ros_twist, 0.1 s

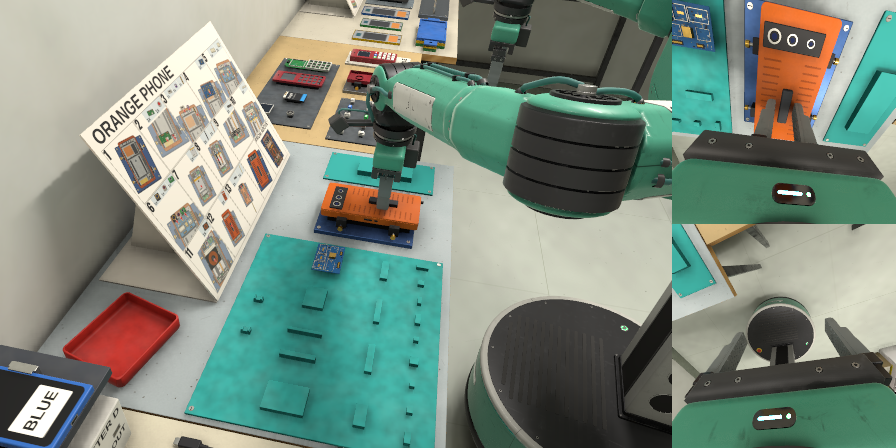R 439 -105 959, 0 0 -100, 0 -100 0, 110. L 565 248 855, 0 -1 -100, 16 -99 1, 24. Base. Camera 423 982 1406, 23 -73 -64, -94 -34 6

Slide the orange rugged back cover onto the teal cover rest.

right_twist: {linear: {x: 0.000, y: 0.000, z: 0.000}, angular: {x: 0.00, y: 0.00, z: 0.00}}
right_gripper: {position: 0.110}
left_twist: {linear: {x: -0.001, y: -0.001, z: -0.005}, angular: {x: 0.00, y: 0.00, z: 0.00}}
left_gripper: {position: 0.024}
cmd_vel: {linear: {x: 0.000, y: 0.000}, angular: {z: 0.00}}
